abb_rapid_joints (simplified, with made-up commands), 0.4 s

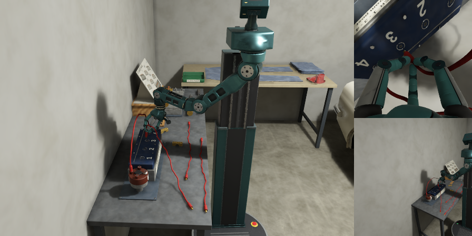R joints 117 40 62 -1 -103 -50, -120 -537 200, 24 -58 -78, 30 -72 63, 8, tips 0 -16 153, 9 5 150, -9 5 150. Torso joints 824. Base. Camera 1476 -385 1069, -90 2 -44, 2 100 -1
MoveAbsJ [117.3,40.4,62.0,-0.9,-103.2,-50.2], v10, fine, tool0;
g_MoveTo 7.8;
Set_thumb [0.0,-15.8,152.6];
Set_index [8.9,5.2,150.3];
Set_middle [-9.1,5.3,150.1];
Set_torso [824.3];
Set_base [0.0,0.0,0.0];

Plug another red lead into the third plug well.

MoveAbsJ [117.7,46.0,49.3,-0.5,-102.3,-51.0], v150, fine, tool0;
g_MoveTo 6.6;
Set_index [-8.1,-4.9,138.3];
Set_middle [7.9,-4.7,138.3];
